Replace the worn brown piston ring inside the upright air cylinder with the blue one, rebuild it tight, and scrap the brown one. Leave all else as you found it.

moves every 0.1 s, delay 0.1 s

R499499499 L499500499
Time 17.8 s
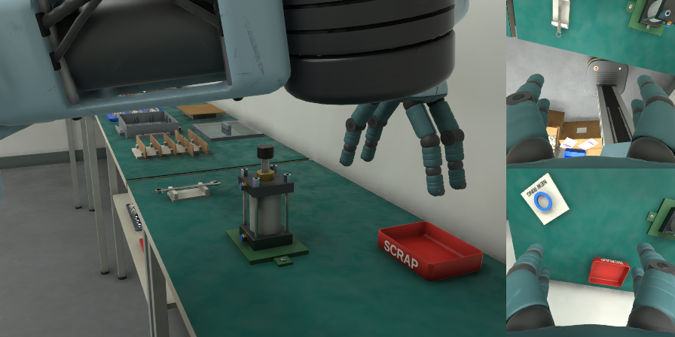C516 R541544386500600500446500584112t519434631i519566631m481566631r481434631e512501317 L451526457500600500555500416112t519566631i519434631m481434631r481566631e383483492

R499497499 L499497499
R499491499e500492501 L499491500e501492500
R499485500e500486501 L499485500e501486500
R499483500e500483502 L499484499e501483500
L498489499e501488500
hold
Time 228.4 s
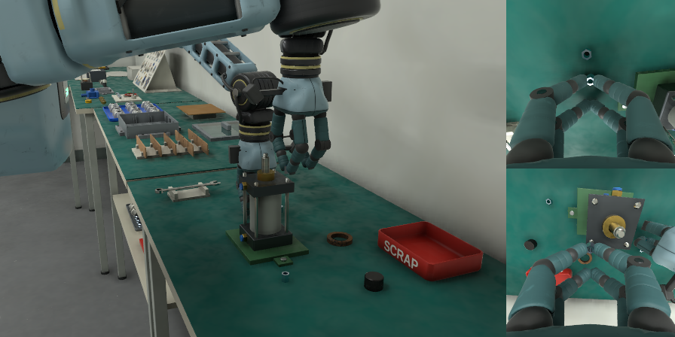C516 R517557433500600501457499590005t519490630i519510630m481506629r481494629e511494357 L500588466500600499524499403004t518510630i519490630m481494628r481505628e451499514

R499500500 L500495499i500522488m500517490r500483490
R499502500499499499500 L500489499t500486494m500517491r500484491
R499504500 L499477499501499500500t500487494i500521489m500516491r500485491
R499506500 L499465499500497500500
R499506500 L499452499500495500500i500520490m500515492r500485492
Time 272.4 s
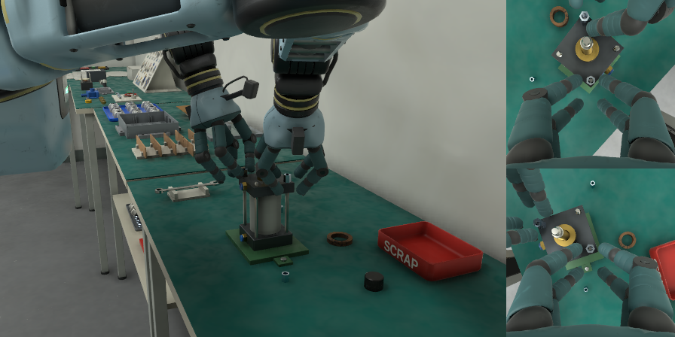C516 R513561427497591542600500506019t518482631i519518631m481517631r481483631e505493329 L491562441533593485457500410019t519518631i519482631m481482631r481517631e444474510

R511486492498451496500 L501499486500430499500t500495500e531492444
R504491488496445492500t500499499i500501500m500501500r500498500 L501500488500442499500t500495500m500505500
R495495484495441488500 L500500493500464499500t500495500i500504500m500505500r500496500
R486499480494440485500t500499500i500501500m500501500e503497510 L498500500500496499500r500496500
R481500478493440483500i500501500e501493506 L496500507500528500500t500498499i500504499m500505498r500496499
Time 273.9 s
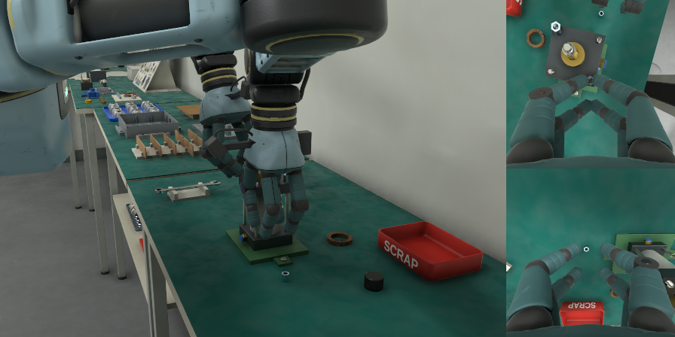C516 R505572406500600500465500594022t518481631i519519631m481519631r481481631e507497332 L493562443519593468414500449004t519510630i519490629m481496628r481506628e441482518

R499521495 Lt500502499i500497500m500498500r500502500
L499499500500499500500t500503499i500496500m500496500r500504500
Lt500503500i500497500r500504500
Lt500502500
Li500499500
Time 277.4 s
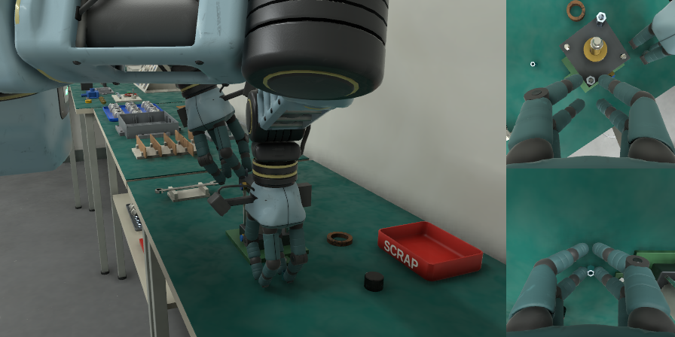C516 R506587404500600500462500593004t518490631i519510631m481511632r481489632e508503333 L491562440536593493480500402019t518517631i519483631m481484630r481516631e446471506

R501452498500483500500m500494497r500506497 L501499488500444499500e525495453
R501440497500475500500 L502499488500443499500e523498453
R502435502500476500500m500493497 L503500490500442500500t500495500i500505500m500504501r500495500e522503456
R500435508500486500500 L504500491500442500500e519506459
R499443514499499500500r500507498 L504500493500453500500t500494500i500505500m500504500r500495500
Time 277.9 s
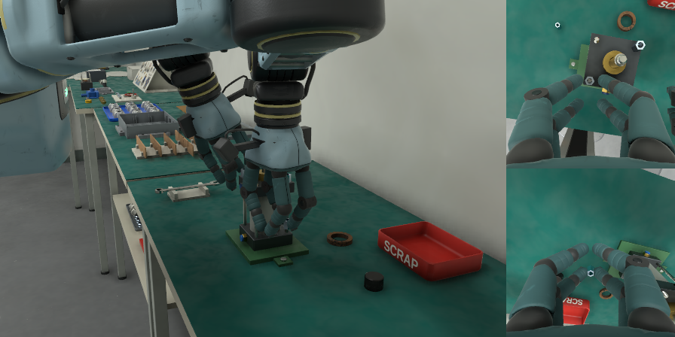C516 R507565403500600501440499580004t518490631i519510631m481511631r481489631e505495328 L492562436530593521557500418015t518515631i519484631m481484631r481516631e456469488

R498457517499510500500 L502499496500471499500t500498500m500503500
R498472515499513500500 Lt500493497i500510496m500511496r500490496
R498486510m500492497r500507497 L499499501500497499500t500487494i500520491m500520491r500482491
L498500502500509500500t500490496i500515493m500514493r500487494
Rr500508497 L496500503500524500500t500495498i500508497m500503498r500497499
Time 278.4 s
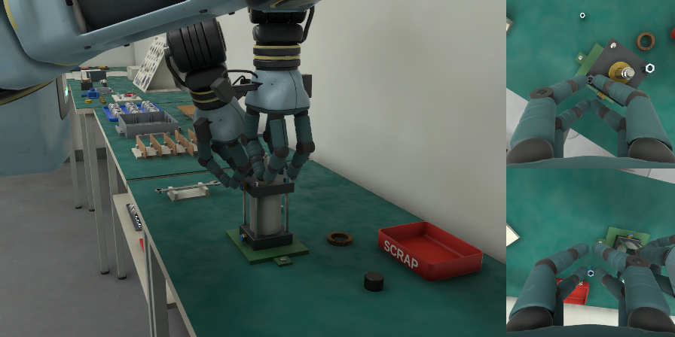C516 R507551408500600500448500585004t518490631i519510631m481511631r481489631e505488332 L493562435522593530581500441005t518510630i519489630m481494629r481506628e459471480

L494499506500537500500
L493499508500544500500i500509496m500504498r500496498
Rr500508497 L495499507500538500500i500510496
Rm500491497 L497500505t500492497i500513495m500507497r500493497
Lt500496499i500506498m500504499r500497499
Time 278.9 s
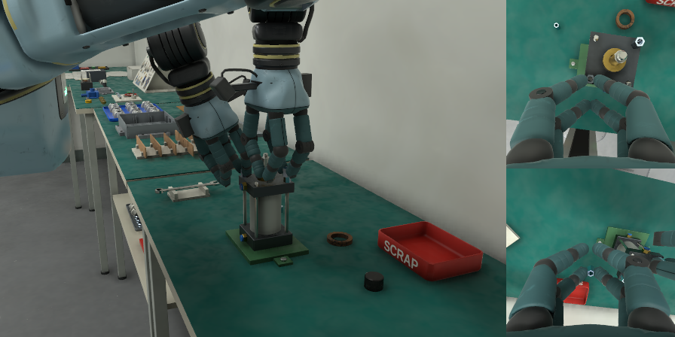C516 R506551408500600500448500586004t518490631i519510631m481511631r481489631e505488332 L491562437534593516544500410006t518511630i519489630m481493629r481506628e455469489

Rr500509497 L500500501500502500500t501500500i500499500m500499500r500501500
L501500500500499500500t500503500i500497500m500498500r500503500
Rm500491497 Lt500504500i500495500m500496500r500504500
R499499501r500509496 Lt500505500i500496500m500495500r500505500
Lm500496500
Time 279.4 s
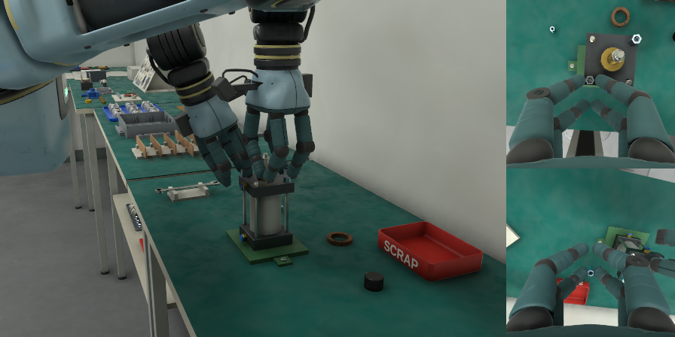C516 R507551408500600500448500586004t518490631i519510631m481511632r481489632e505488333 L491562437534593515540500409013t519514631i519485631m481491629r481509629e455469491

Rm500490496 Lm500495501r500505501
Rr500509496 Lt500501500i500499500m500495502r500505502
Lt500501500r500505502
R499500500500499500500r500510496 L499499501i500499500m500496501
R497500502500494500500 L498496501500503500500r500503501
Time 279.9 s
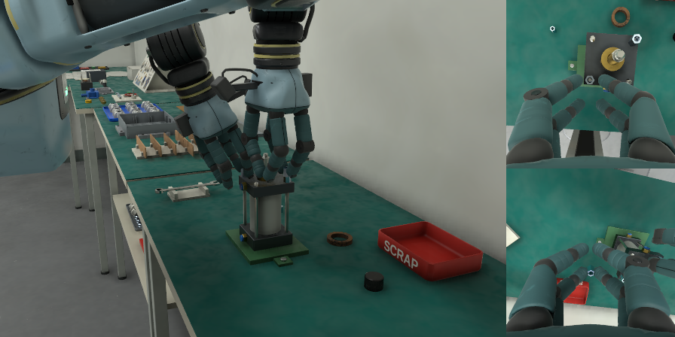C516 R507551409500600500448500585004t518490631i519510631m481511632r481489631e505488333 L491562437534593515541500409018t519517631i519483631m481484631r481516630e455469490

R496501504501486500500 L497492503500507500500
R493503509501472500500m500489495e503501507 L495487507500515500500
R490505513502459499500e504502510 L495484513499522501500t500502500i500499500m500499500r500502500
R488506516502449499500e505503513 L501485522498522504500
R487507518502443499500e506505514 L511489531497517508500
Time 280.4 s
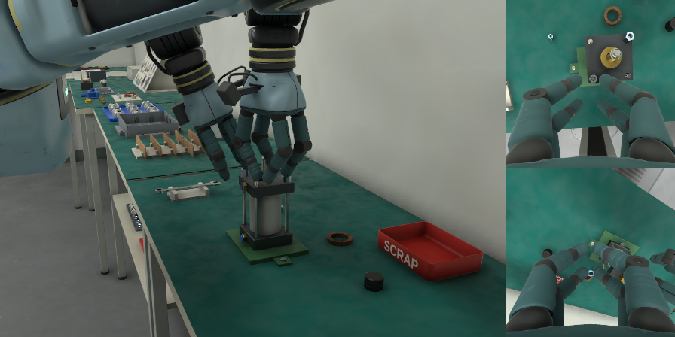C516 R505552411500600502422499563004t518490631i519510631m481511631r481489631e506489334 L490558439535593509524500403021t519518631i519482631m481482631r481518631e451468496

R488507518502441499500m500489495e506506515 L527494539496505512500
R490507518503441499500r500511496e506508515 L539499544496495516500
R495507517504445500500e505508513 L547503546496488518500
R499507516504451500500 L549506546496486519500
R502505514504462500500m500489495 L543512542497486516500
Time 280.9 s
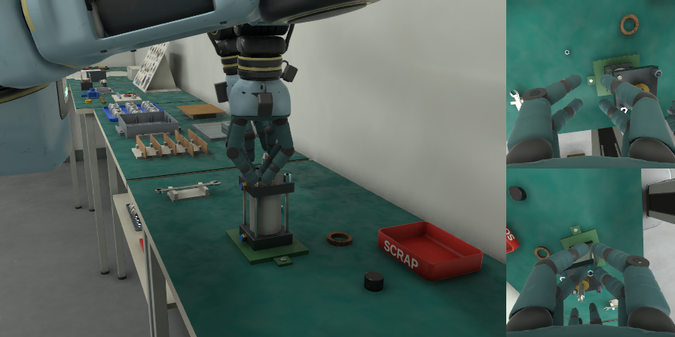C516 R501555419498600505401499486004t518490631i519510631m481510631r481489632e509491340 L503556456516599502523498403022t519519631i519481631m481482631r481519631e446475508

R503503510504474500500r500512495 L535519537498488513500
R502501506503486500500 L523531528499492508500
L514541520
L507546515500498501500
R499500500500499500500 L503546511e510522497
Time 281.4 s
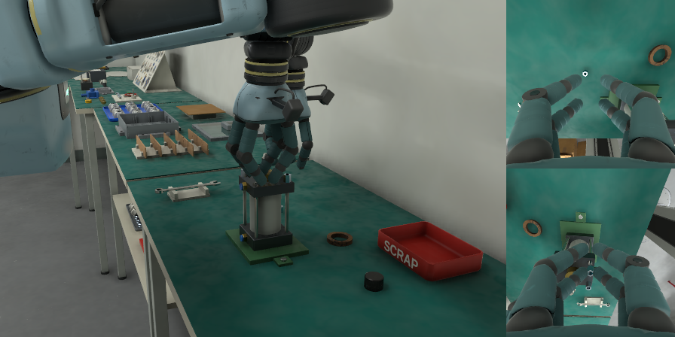C516 R502557423496600508410500457004t518490631i519510631m481510631r481489632e510494342 L515568469500600500535500406022t519519631i519481631m481482631r481519631e453486508

Rr500513494 L501538508
L500528506
L500515503
Rm500488495 L499506501
hold
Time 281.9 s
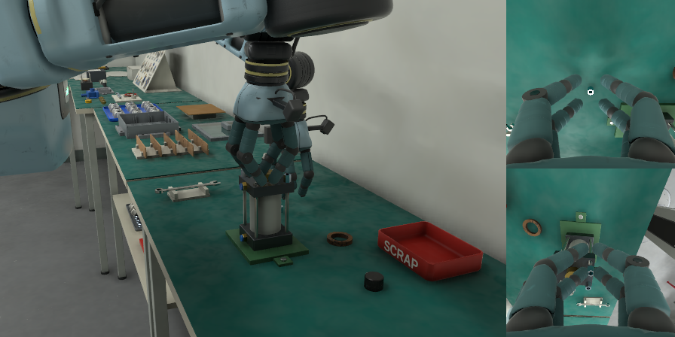C516 R502557423496600508410500456004t518490631i519510631m481511631r481490631e510494342 L516581472500600500536500407022t519519631i519481631m481482631r481519631e456493507

L499500500
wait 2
Rr500513494 L499504500
Rm500487494 L499508500500499500500
L499515500500498501500
L500518500500497501500
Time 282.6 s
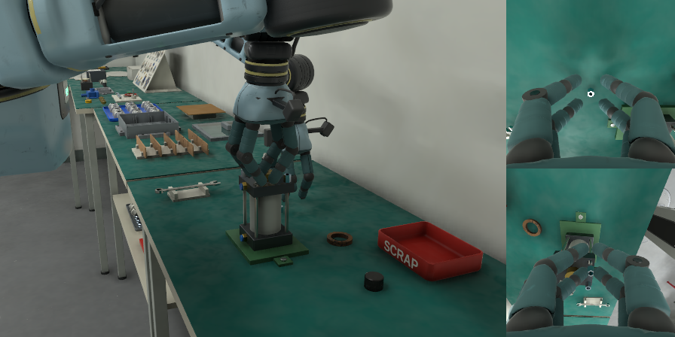C516 R502557423496600508410500457004t518490631i519510631m481511631r481490631e510494342 L516582472500600500536500407022t519519631i519481631m481482631r481519631e456494507

L500517500
L500512500
L499507500
hold
Rm500486494
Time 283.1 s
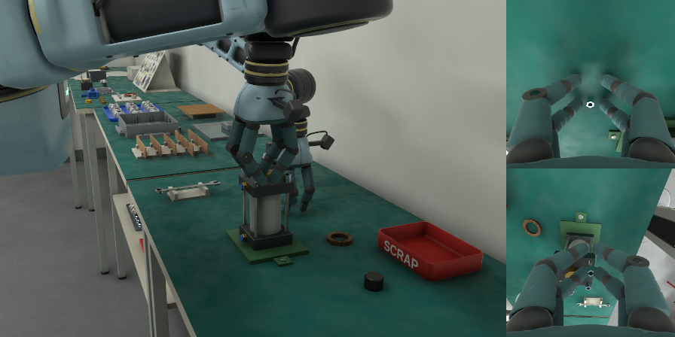C516 R502557423496600508410500457004t518490631i519510631m481511631r481490631e510494342 L517588472499600500539500408022t519519631i519481631m481482631r481519631e458498506

Lt500496500i500505500m500504500r500495500
Rr500514494
Lt500496500m500504500
Lt500496500i500505500m500504500r500495500
Lt500496500i500505500m500504500r500495500
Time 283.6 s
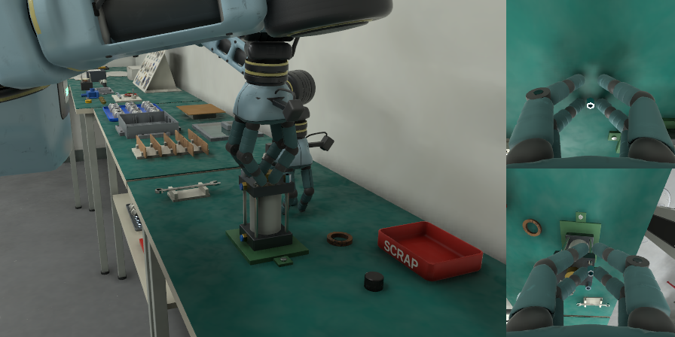C516 R502557423496600508410500457004t518490631i519510631m481511631r481490631e510494342 L517589472499600500539500408014t519516631i519485631m481485631r481515631e458498506

Lt500496500m500504500
Lt500497499i500505498m500504498r500495498
Lt500492496i500514493m500514493r500485493
Rm500485494 Lt500486493i500522488m500523488r500476487
Li500520488m500524487r500476486
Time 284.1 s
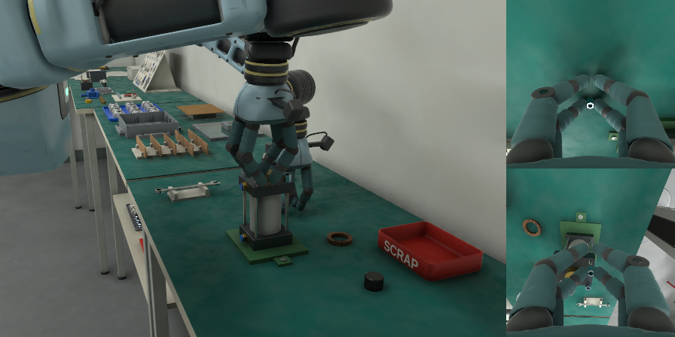C516 R502557423496600508410500457004t518490631i519510631m481511631r481490631e510494342 L517589472499600500539500408000t519509629i519493629m481489630r481511630e458498506

Lt500495498i500509496m500515494r500485493
Lt500502500i500498500m500505498r500495497
Rm500485493 Lt500504501i500494501m500502499r500498499
Lt500504501i500495501
Lt500499500i500502499m500508497r500492497
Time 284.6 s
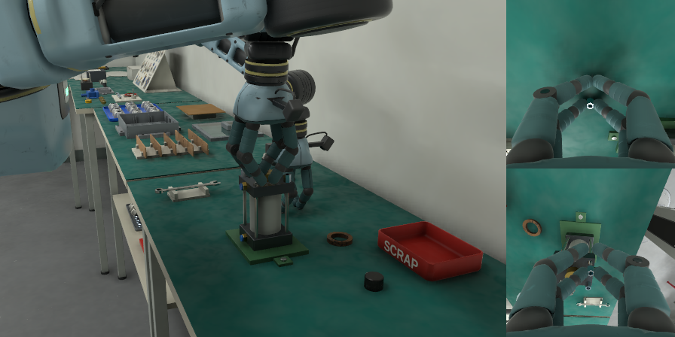C516 R502557423496600508410500457004t518490631i519510631m481511631r481490631e510494342 L517589472499600500539500408000t519510629i519494628m481488630r481511630e458498506

Rr500515494 Lt500489495i500517491m500521489r500479489
L499498500t500480489i500529481m500533479r500467479
L499494500t500481488i500527480m500535476r500466476
L499486500500499500500t500488493i500518488m500527484r500473484
L498474500501495500500t500494497i500509494m500518490r500481490
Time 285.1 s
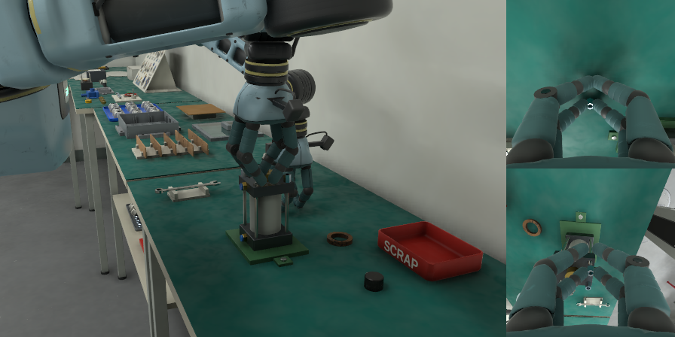C516 R502557423496600508410500457004t518490631i519510631m481510631r481489632e510494342 L517588472499600500539500408000t519507628i519498627m481490630r481509630e458497506

Rr500515493 L497462501500489500500t500501500i500499500m500509496r500490496
L497450502500480500500t500506503i500492503m500502500r500498500
Rm500485492 L496444501500471500500t500506502r500498499
L494444495499462501500t500503501i500496501m500504498r500496498e489468499
L491452486498454501500t500490495i500514492m500520490r500480490
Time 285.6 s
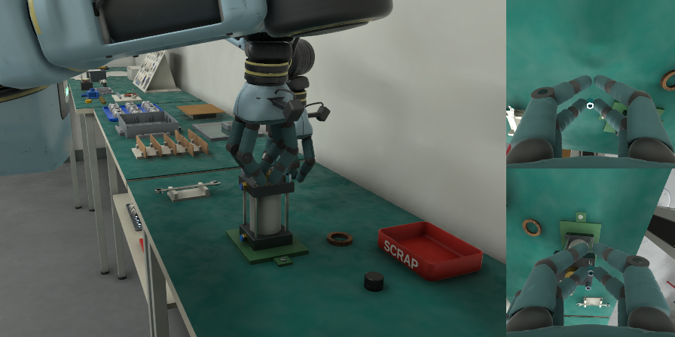C516 R502557423496600508410500456004t518490631i519510631m481510631r481489631e510494342 L516572473500600500556500417004t519512630i519492628m481488631r481511631e454489508

Rr500516493 L488464473497447502500t500479489i500528481m500533479r500468479
L485476462496443502500t500478487i500530478m500536474r500464474
Rm500484493 L484484455495441502500t500485492i500521486m500531480r500469479
Rr500516492 L483490454495441502500t500492496i500512493m500524487r500476487
L483494459495445501500t500498499i500503498m500515493r500485493e501480482
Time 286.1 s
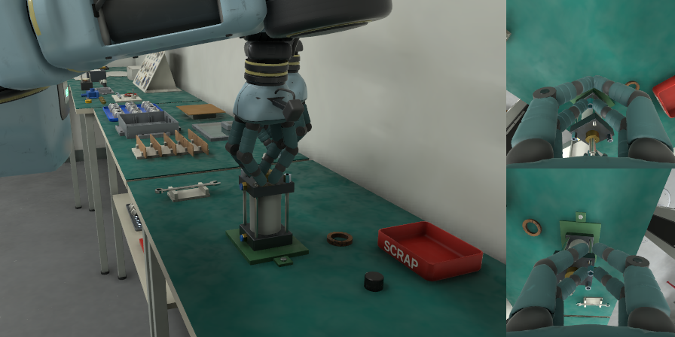C516 R502557423496600508410500457004t518490631i519510631m481510631r481489632e510494342 L512558462500600495597499476000t519508627i519498625m481490630r481509630e451478505

L485497467496452501500t500504502i500494503m500506498r500494498e500481482
L488500477498464501500t500507502i500490503m500502499r500498499
L491501486499476501500t500506502i500492503m500502499
L494501493499487500500t500497499i500505498m500512495r500487494
Lt500484492i500522487m500527484r500473484
